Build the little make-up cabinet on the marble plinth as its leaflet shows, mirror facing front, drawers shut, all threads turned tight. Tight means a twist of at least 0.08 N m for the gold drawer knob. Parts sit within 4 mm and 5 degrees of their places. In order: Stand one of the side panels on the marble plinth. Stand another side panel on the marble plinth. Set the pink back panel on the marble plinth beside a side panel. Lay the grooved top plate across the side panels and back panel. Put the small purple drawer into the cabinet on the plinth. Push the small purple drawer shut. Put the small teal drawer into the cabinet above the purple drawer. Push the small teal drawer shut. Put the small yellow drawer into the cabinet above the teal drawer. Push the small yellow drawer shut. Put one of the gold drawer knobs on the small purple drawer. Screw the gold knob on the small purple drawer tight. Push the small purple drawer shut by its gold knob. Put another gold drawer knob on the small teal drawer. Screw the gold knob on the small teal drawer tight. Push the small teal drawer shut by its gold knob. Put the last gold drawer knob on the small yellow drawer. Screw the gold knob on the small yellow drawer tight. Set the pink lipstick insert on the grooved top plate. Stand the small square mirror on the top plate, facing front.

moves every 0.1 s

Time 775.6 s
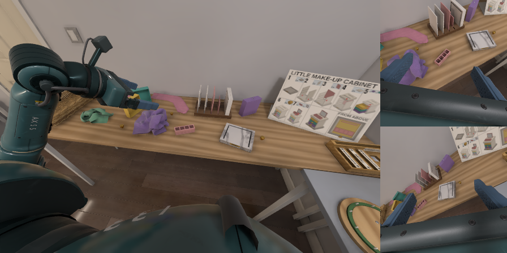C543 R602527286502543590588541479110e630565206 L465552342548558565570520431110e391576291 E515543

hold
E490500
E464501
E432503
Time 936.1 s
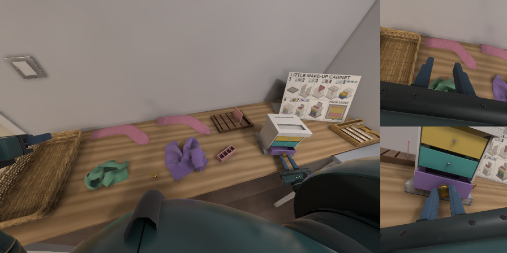C544 R616639339503502600593462498020e568615231 L386574315486556582599500517038e413609238 E485544

R500500499503500554500
R500500499503500553500
R499500500503500552500
R499500500502500543500
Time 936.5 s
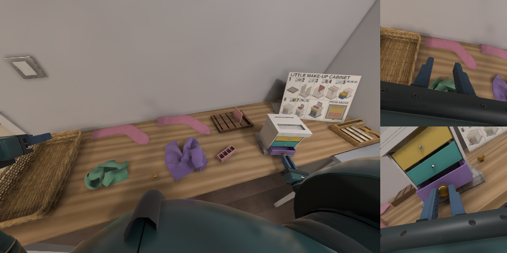C544 R616639339503501600592539497020e573612228 L386574315486556582599500517038e413609238 E485544

R499500500501500531510e512494493
R500499500501500517509
hold
hold
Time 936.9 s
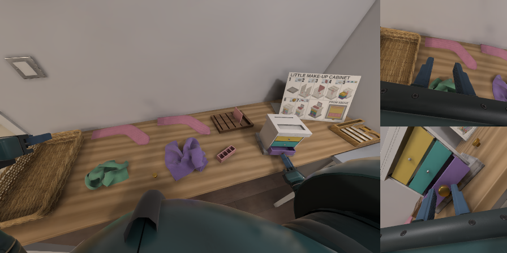C544 R616639339503501600577564497029e576611226 L386574315486556582599500517038e413609238 E485544

R500500500500500498500
R500500500499500489500
R500500500499500477500
R500500500498500462500
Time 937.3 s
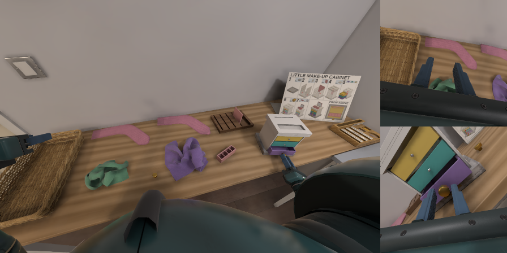C544 R616639339503501600586550497029e574612227 L386574315486556582599500517038e413609238 E485544

R500501500497500452500
R501500500497500447500
R501500500498500447500e488505509
R500500500498500447500
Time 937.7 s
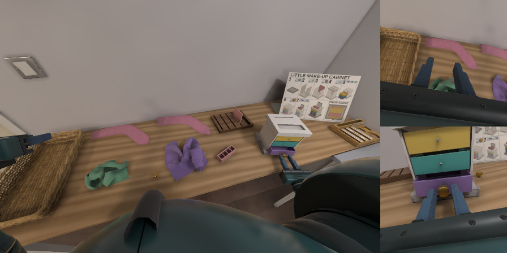C544 R616639339503501600598479497029e569614231 L386574315486556582599500517038e413609238 E485544

R500500500497500448500
R500500501497500457500
R500500501498500469500
R500500500499500483500
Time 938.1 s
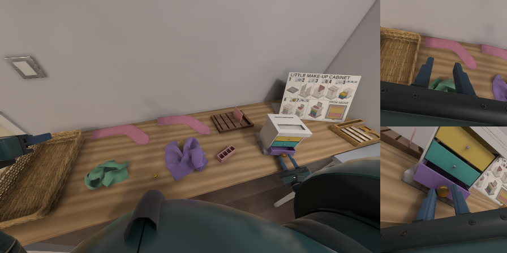C544 R616639339503502600566425499029e564616234 L386574315486556582599500517038e413609238 E485544

hold
hold
R500500500500500501486
R500500499500500502500
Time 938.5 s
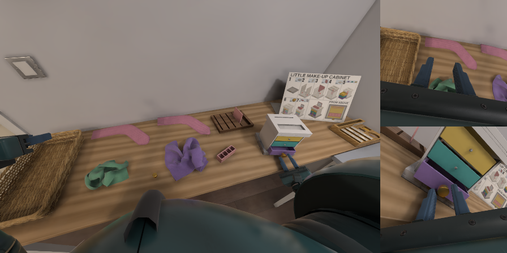C544 R616639339503502600563422499026e564616234 L386574315486556582599500517038e413609238 E485544

R500500499501500511500
R500500500501500523500
R500500500502500537500
R500500500503500548493
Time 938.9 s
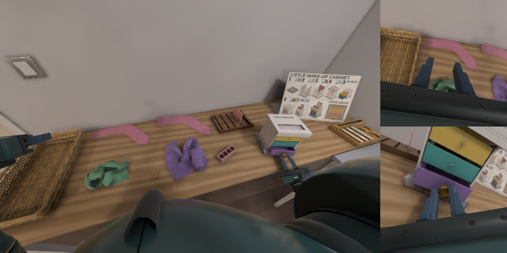C544 R616639339503502600584446498020e566615233 L386574315486556582599500517038e413609238 E485544

R500500500503500553504
R500499500503500554500
R500499500503500553500e517494488
R499500500503500551500
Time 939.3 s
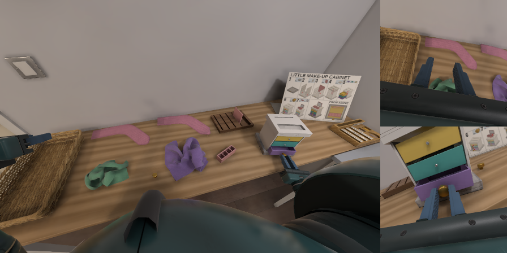C544 R616639339503501600598521497020e572613228 L386574315486556582599500517038e413609238 E485544

R499500499502500543500
R500500500501500531510
R500500500501500517500
R500500500
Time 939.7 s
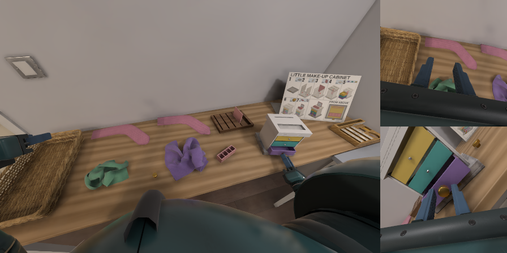C544 R616639339503501600577563497030e576611226 L386574315486556582599500517038e413609238 E485544

hold
R500500500500500498500
R500500500499500488500
R500500500499500476500
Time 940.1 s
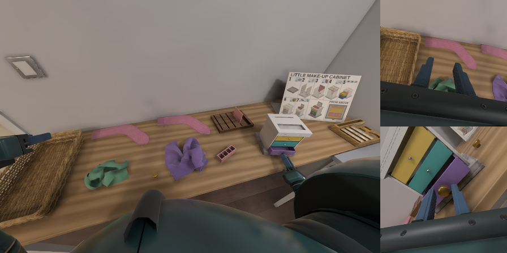C544 R616639339503501600581559497030e575611226 L386574315486556582599500517038e413609238 E485544

R500500500498500463500
R500500500497500453500
R500500500497500447500
R500500500497499447500e489504509
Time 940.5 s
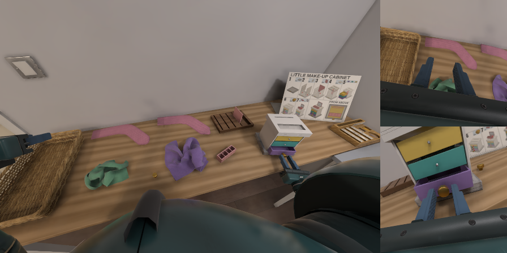C544 R616639339503501600600498497030e569614230 L386574315486556582599500517038e413609238 E485544

R500500500497499447500
R501500500497500448500
R500501500498500457500
R500500501499500469500
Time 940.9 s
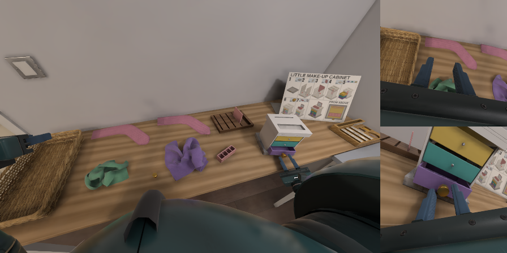C544 R616639339503502600573432499030e564616234 L386574315486556582598500517038e413609238 E485544

R500500500499500483500
R500500500
hold
hold
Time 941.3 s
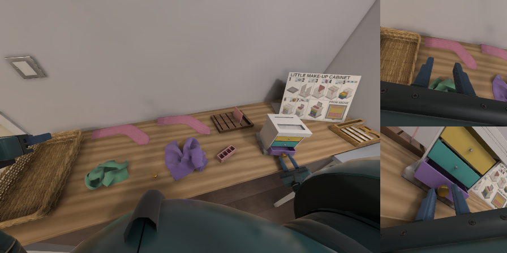C544 R616639339503502600562422499030e563616235 L386574315486556582599500517038e413609238 E485544

R500500500500500500485
R500500500500500502500
R500500500501500511500
R500500500502500523500
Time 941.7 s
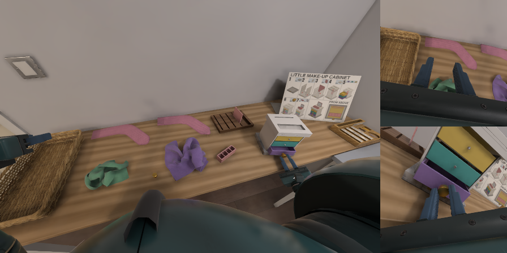C544 R616639339503502600571429499020e564616234 L386574315486556582599500517038e413609238 E485544

R500500499502500537500
R500499499502500548493e514495488
R500499500503500553504
R500500500503500553500
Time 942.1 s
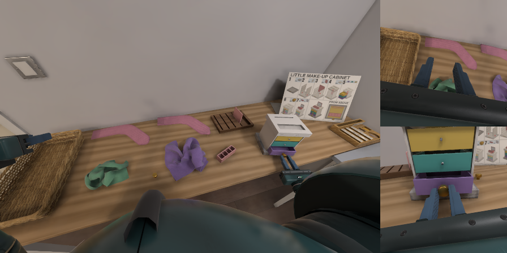C544 R616639339503501600600491497020e568614230 L386574315486556582599500517038e413609238 E485544

R500500500503500553500
R500500500503500552500
R500499500502500544500
R500500499501500531510
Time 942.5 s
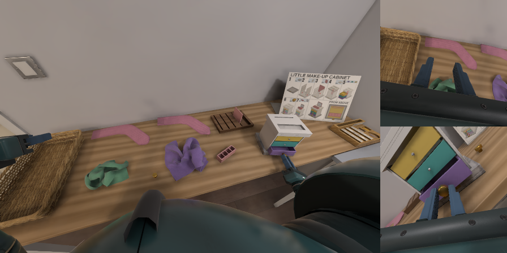C544 R616639339503501600582556497024e574612227 L386574315486556582599500517038e413609238 E485544

R500500500501500516509
R499500500500500504500
R499500500500500490500
R500500500499500477500
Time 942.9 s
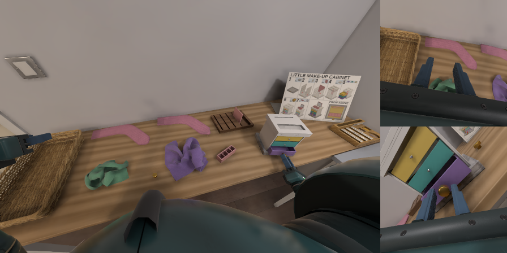C544 R616639339503501600583555497029e574612227 L386574315486556582599500517038e413609238 E485544

R500500500498500463500e492504505
R501500500497500452500
R500500500497500447500
R500500500498500446500
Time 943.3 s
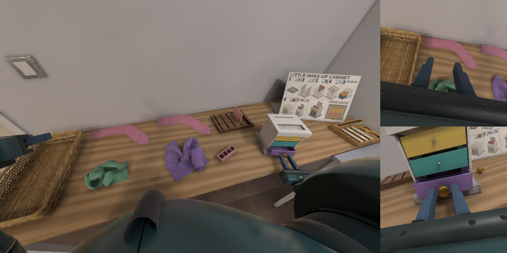C544 R616639339503502600599488497029e569614230 L386574315486556582599500517038e413609238 E485544

R500500500498500447500
R500501501497500449500e491503508
R500501501497500457500
R501500500498500469500
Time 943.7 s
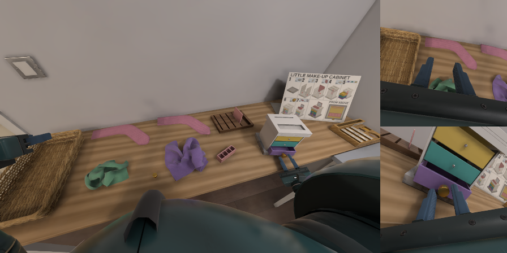C544 R616640339503502600570428499029e565615234 L386574315486556582599500517038e413609238 E485544

R500500500499500483500
R500500500
hold
hold
hold
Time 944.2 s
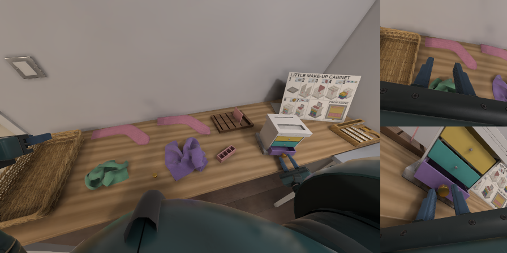C544 R616640339503502600563422499029e564616234 L386574315486556582599500517038e413609238 E485544

R500500500500500500486
R500500500500500502500
R500500500501500511500
R500500500502500523500
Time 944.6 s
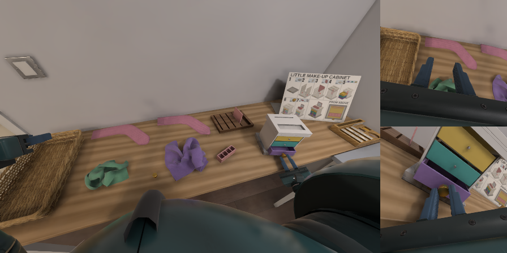C544 R616640339503501600571429499020e564616234 L386574315486556582599500517038e413609238 E485544

R500500500502500537500
R500499499502500548493
R500499499503500552504
R500499500503500553500
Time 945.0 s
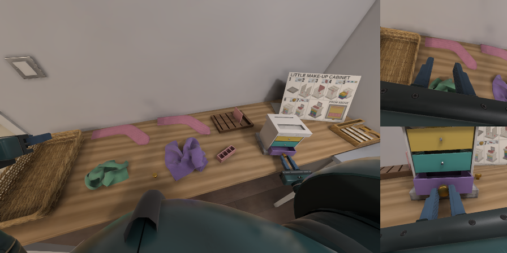C544 R616639339503501600600491497020e568614231 L386574315486556582599500517038e413609238 E485544

R500500500503500553500
R500500500503500552500
R499500500502500543500
R499499500501500532510
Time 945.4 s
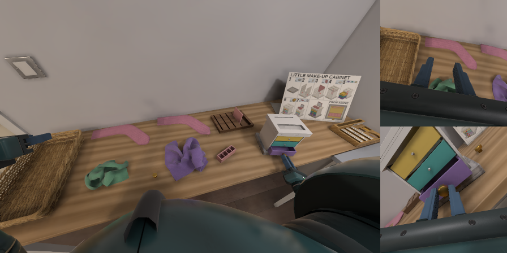C544 R616639339503502600583556497024e573612227 L386574315486556582599500517038e413609238 E485544

R499500500501500517509
R500500500501500504500
R500500500500500489500e500500500
R501500500499500476500
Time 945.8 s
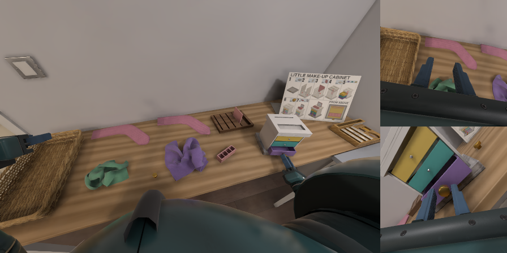C544 R616639339503501600584555497029e574612227 L386574315486556582599500517038e413609238 E485544

R501500500498500463500
R500500500497500452500
R500500500497500447500
R500501500497500447500
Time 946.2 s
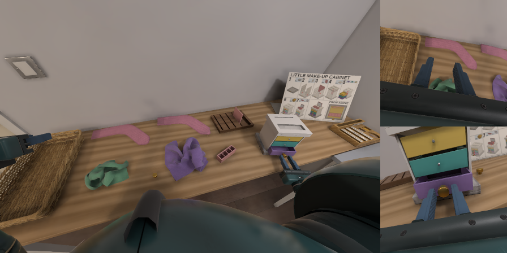C544 R616639339503501600599488497029e569614230 L386574315486556582599500517038e413609238 E485544

R500501500497500447500
R500500500497500449500
R500500500498500458500
R500500501499500469500e497502504
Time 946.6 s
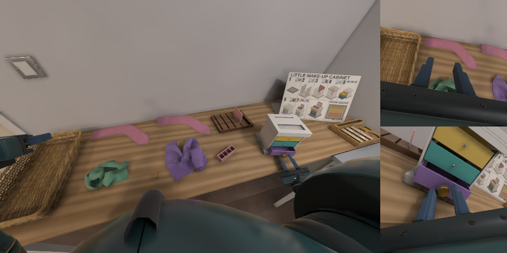C544 R616639339503501600570429499029e564616234 L386574315486556582599500517038e413609238 E485544

R500500501499500483500
R500500500
hold
R500500500500500500500
hold
R500500500500500500486
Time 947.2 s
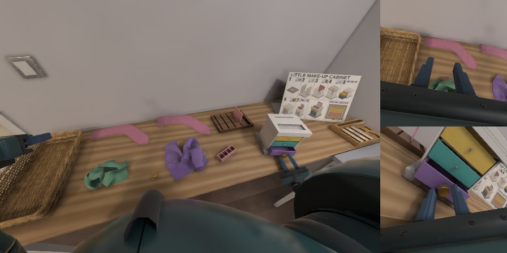C544 R616639339503502600562422499029e564616234 L386574315486556582599500517038e413609238 E485544

hold
R500500500500500502500
R500500500501500511500
R500500500501500523500
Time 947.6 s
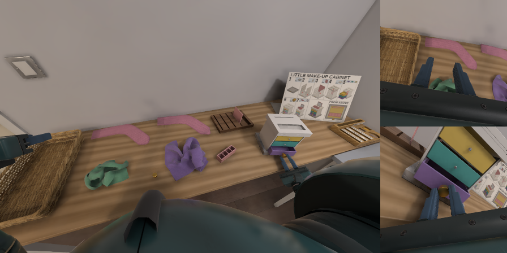C544 R616639339503501600567426499020e564616234 L386574315486556582599500517038e413609238 E485544

R500500500502500537493
R500500500503500548504
R500500499503500553500
R500499499503500553500
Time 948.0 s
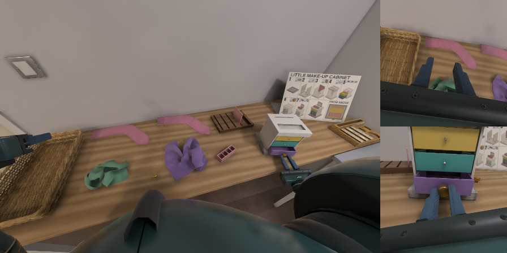C544 R616639339503501600598482497020e568614231 L386574315486556582599500517038e413609238 E485544

R500499500503500553500
R500499500503500552500
R499500500502500543500
R499500500501500531510
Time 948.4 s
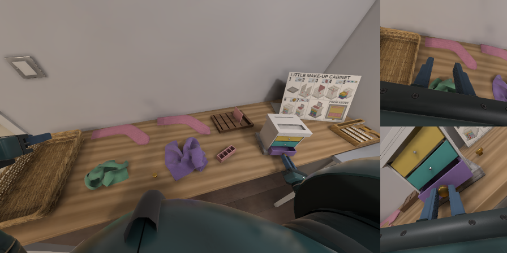C544 R616639339503501600586552497020e573612227 L386574315486556582599500517038e413609238 E485544

R500500500501500517509
hold
hold
R500500500500500498500
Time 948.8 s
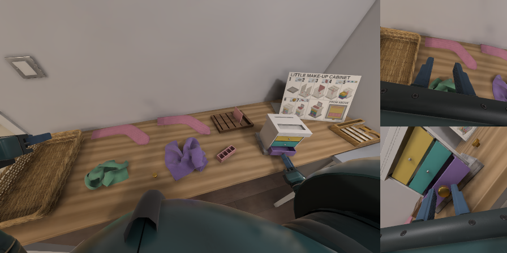C544 R616639338503501600577564497029e574612227 L386574315486556582599500517038e413609238 E485544

R500500500499500489500
R500500500498500477500
R500500500498500462500
R500500500498500452500
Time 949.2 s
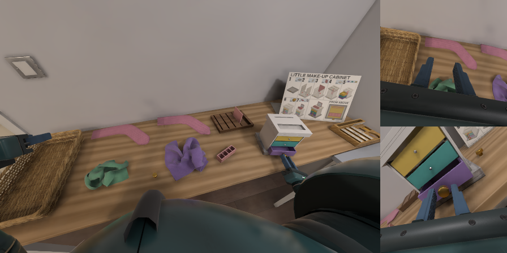C544 R616639339503501600593536497029e572613228 L386574315486556582599500517038e413609238 E485544

R500500500497500448500e488504509
R500500500497500447500
R500500500497500446500
R500501501497500449500
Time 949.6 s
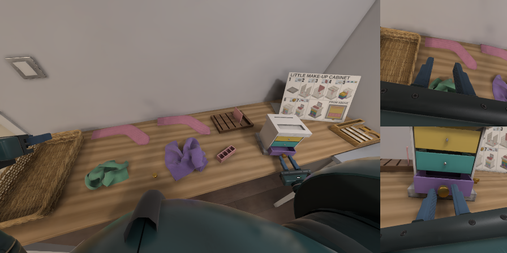C544 R616639339503501600592460498029e566615232 L386574315486556582598500517038e413609238 E485544

R500501501497500458500
R500500500498499469500
R501500500499499483500
R500500500500500494500
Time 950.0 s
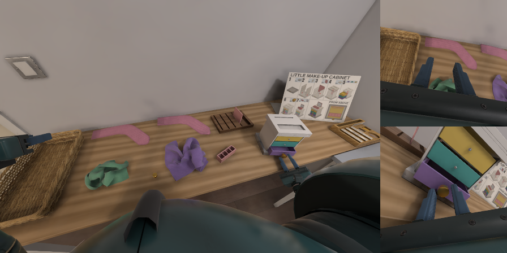C544 R616640339503502600563423500029e563616235 L386574315486556582599500517038e413609238 E485544

hold
hold
R501500500500500500486
hold
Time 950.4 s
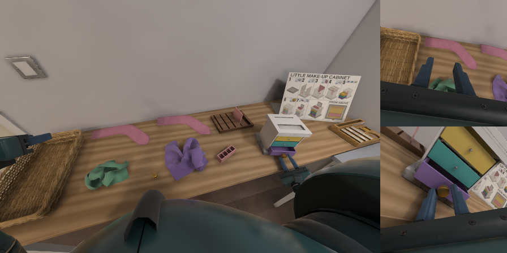C544 R616640339503502600562422499024e563616235 L386574315486556582599500517038e413609238 E485544

R500500500
hold
R499500500500500502500
R500500500501500511493
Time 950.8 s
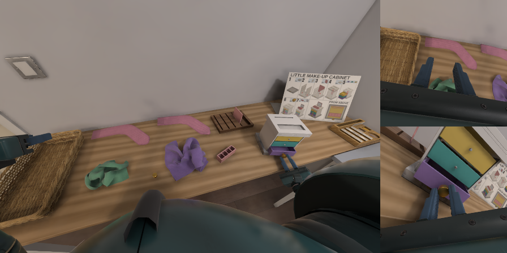C544 R616640339503502600564424499020e563616235 L386574315486556582599500517038e413609238 E485544

R500500500501500523504e507498493
R500499500502500538500
R500499499503500548500
R500499500503500552500
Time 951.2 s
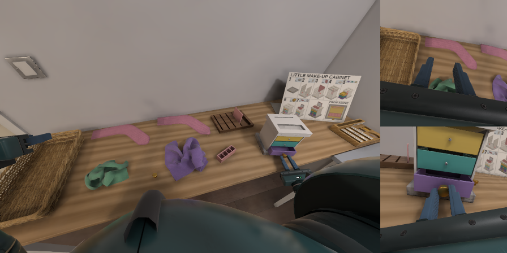C544 R616639339503502600596472498020e566615232 L386574315486556582599500517038e413609238 E485544

R500500500503500553500
R499500500503500554500
R499500500503500552500
R500499500502500542500
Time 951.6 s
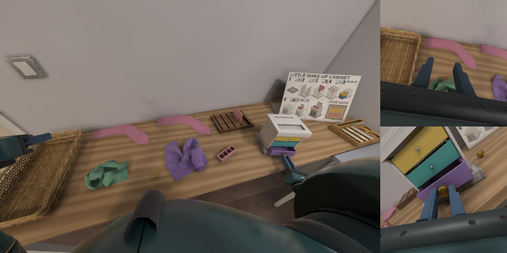C544 R616639339503501600589546497020e571613228 L386574315486556582599500517038e413609238 E485544

R500500499501500531510
R500500499501500517509
R500500500
hold
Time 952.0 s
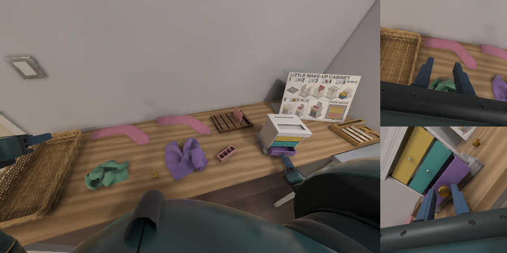C544 R616639339503501600577564497029e574612227 L386574315486556582599500517038e413609238 E485544

R500500500500500498500
R500500500499500489500
R500500500499500477500e496502502
R500500500498500463500
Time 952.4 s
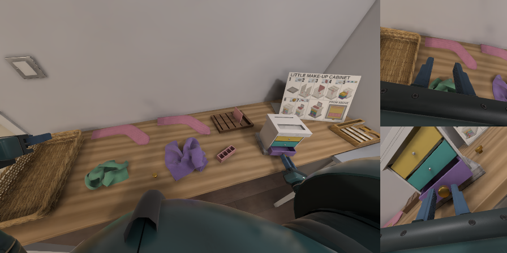C544 R616639339503501600590544497029e573612228 L386574315486556582599500517038e413609238 E485544

R500500500498500452500
R500500500497500448500
R500501500497500447500
R500500500497500447500
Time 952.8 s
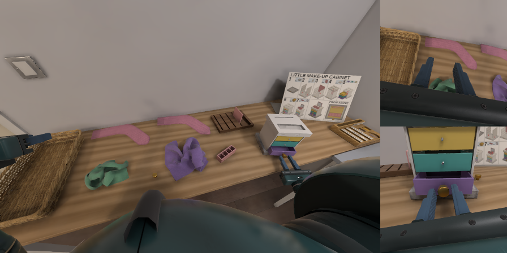C544 R616639339503502600595469498029e567615231 L386574315486556582599500517038e413609238 E485544

R500500501497500448500e491503508
R500500501498500457500
R500500500498499468500
R500500500499500483500
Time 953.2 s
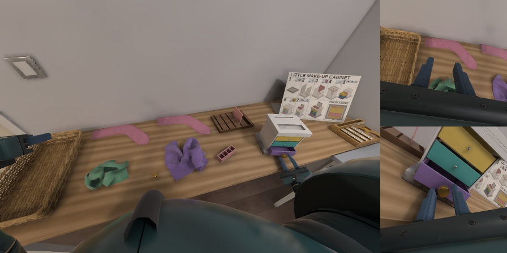C544 R616639339503502600564423500029e564616234 L386574315486556582599500517038e413609238 E485544

hold
R500500500500500500500
hold
hold
hold
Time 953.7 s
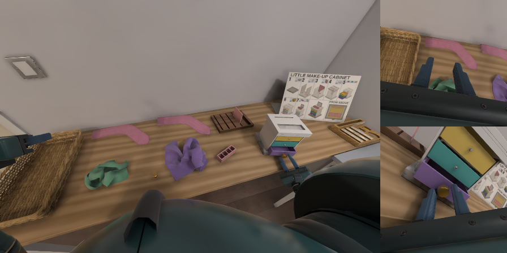C544 R616639339503502600563422499029e563616235 L386574315486556582599500517038e413609238 E485544

R500500500500500500486
R500500500501500502500
R500500500501500511500
R500500500501500523500
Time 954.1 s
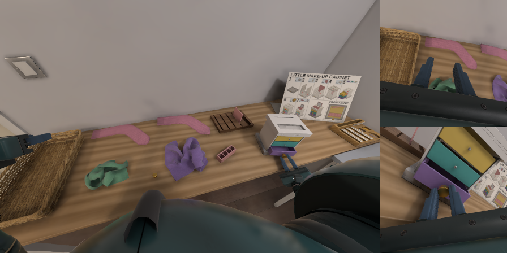C544 R616639339503501600568426499020e563616235 L386574315486556582599500517038e413609238 E485544

R500500499502500537500
R500500499503500548493
R500499500503500552504
R500499500503500553500
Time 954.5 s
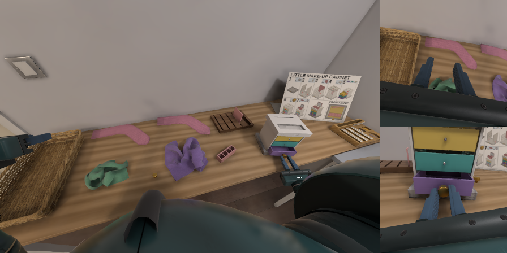C544 R616639339503501600598481497020e567615231 L386574315486556582599500517038e413609238 E485544

R500499500503500554500
R500500500503500552500
R499500500502500543500
R499500500501500531510
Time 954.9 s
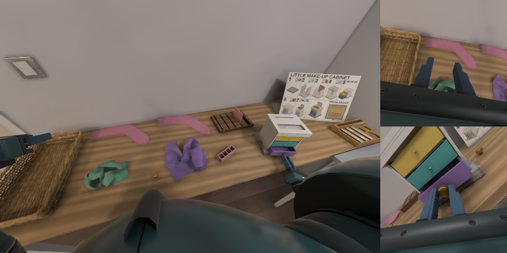C544 R616639339503501600586552497020e572613228 L386574315486556582599500517038e413609238 E485544

R500500500501500517509
R500500500500500504500
R500500500499500489500e500500500
R500500499499500476500
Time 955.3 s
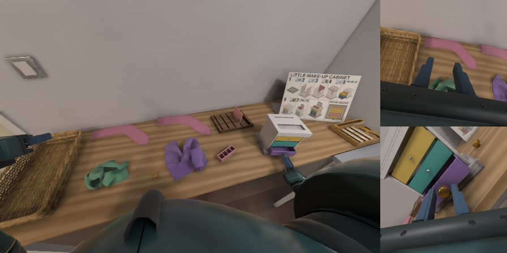C544 R616639339503502600581559497029e573612227 L386574315486556582599500517038e413609238 E485544

R501500500498500463500
R500500500498500452500
R500500500497500447500
R500501500497500447500
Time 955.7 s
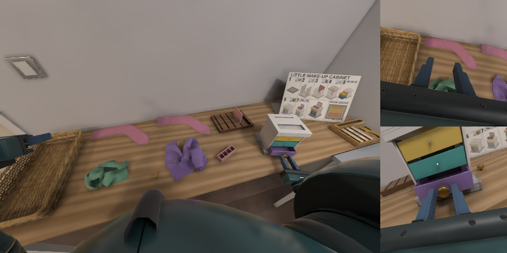C544 R616639338503501600600498497029e568614231 L386574315486556582599500517038e413609238 E485544

R501500501497500447500e491504509
R500500500497500449500
R500500500498500457500
R500500500499499469500
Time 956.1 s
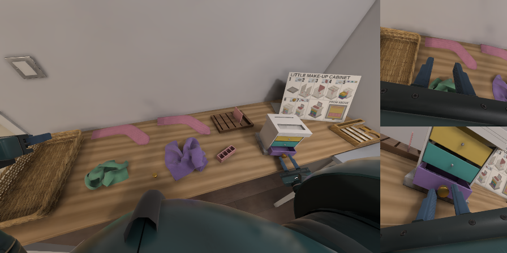C544 R616639339503501600574432498029e564616234 L386574315486556582599500517038e413609238 E485544

R500500500499500483500
R500500500499500494500
R500500500
hold
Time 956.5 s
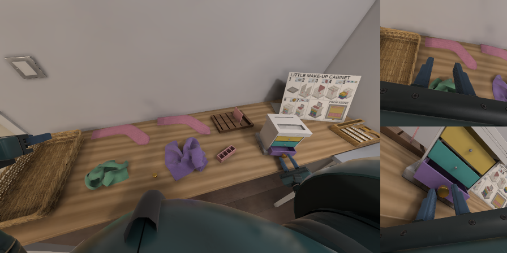C544 R616639339503502600562422499029e563616235 L386574315486556582599500517038e413609238 E485544

R500501500500500500486
R500500500
hold
hold
